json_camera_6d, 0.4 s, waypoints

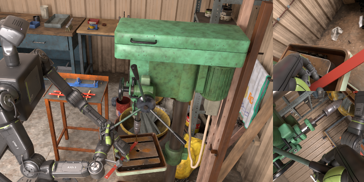R -138 168 1254, -3 -99 11, 29 10 95, 0, tips 16 52 119, 20 59 125, 4 42 121, -12 46 120, -28 50 109. L -85 410 1520, -3 82 58, -88 -30 38, 7, tips 17 -31 107, 18 -62 109, 6 -45 63, -10 -43 56, -22 -42 51. Base. Camera 1864, 4 -84 -54
{"right": {"position": [-0.138, 0.168, 1.254], "rotation": [0.957, -0.063, -0.284, 0.290, 0.101, 0.952], "gripper": 0.000, "thumb": [0.016, 0.052, 0.119], "index": [0.020, 0.059, 0.125], "middle": [0.004, 0.042, 0.121], "ring": [-0.012, 0.046, 0.120], "little": [-0.028, 0.050, 0.109]}, "left": {"position": [-0.085, 0.410, 1.520], "rotation": [-0.482, 0.495, -0.723, -0.876, -0.299, 0.379], "gripper": 0.007, "thumb": [0.017, -0.031, 0.107], "index": [0.018, -0.062, 0.109], "middle": [0.006, -0.045, 0.063], "ring": [-0.010, -0.043, 0.056], "little": [-0.022, -0.042, 0.051]}, "base": [0.000, 0.000, 0.000]}

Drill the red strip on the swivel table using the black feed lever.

{"right": {"position": [-0.135, 0.179, 1.257], "rotation": [0.955, -0.068, -0.290, 0.296, 0.110, 0.949], "gripper": 0.000, "thumb": [0.019, 0.074, 0.107], "index": [0.020, 0.040, 0.117], "middle": [0.005, 0.042, 0.121], "ring": [-0.012, 0.045, 0.119], "little": [-0.027, 0.050, 0.109]}, "left": {"position": [-0.085, 0.410, 1.521], "rotation": [-0.481, 0.495, -0.724, -0.876, -0.299, 0.378], "gripper": 0.000, "thumb": [0.017, -0.035, 0.104], "index": [0.019, -0.055, 0.105], "middle": [0.006, -0.045, 0.063], "ring": [-0.010, -0.043, 0.056], "little": [-0.022, -0.042, 0.051]}, "base": [0.000, 0.000, 0.000]}
